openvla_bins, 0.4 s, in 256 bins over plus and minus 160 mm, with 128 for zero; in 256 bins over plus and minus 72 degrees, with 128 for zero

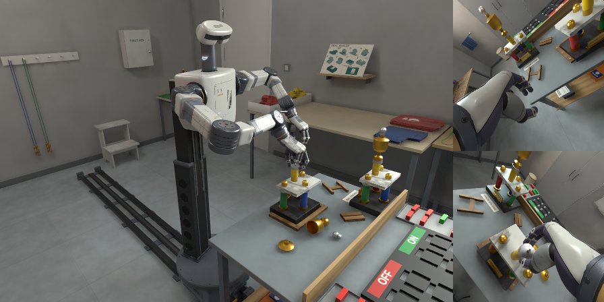R 298 61 1259, 3 92 39, 91 14 -40, 31, tips 15 23 124, 24 67 125, 6 69 125, -10 43 56, -22 42 51. L 389 -50 1576, 3 92 38, -68 -26 69, 35, tips 15 -22 124, 24 -72 125, 6 -72 126, -10 -40 66, -21 -39 60. Base. Camera 775, -3 -92 -38

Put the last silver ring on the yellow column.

128 128 128 128 128 128 77 127 115 130 129 135 130 128 134 130 128 128 128 128 128 128 128 128 128 128 128 128 93 128 128 128 128 128 128 128 128 128 128 128 128 128 128 128 128 128 128
